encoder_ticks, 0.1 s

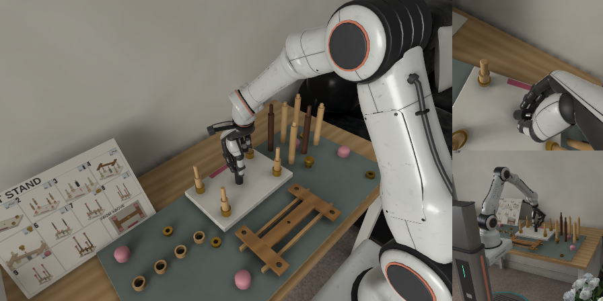R joints 10 27 106 -12 33 1, 625 -83 104, -30 10 -95, 91 -28 -31, 23, tips 21 45 177, 33 87 178, 8 89 178, -14 61 80, -31 59 72. Torso joints 496. Base. Camera 84 351 781, 62 -45 -65, -65 -76 -9
2165,2351,3255,1913,2426,2061,23,21,45,177,33,87,178,8,89,178,-14,61,80,-31,59,72,496,0,0,2048

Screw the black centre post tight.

2147,2352,3252,1786,2468,2329,8,24,81,163,31,71,172,8,71,170,-15,62,79,-31,59,72,495,0,0,2048
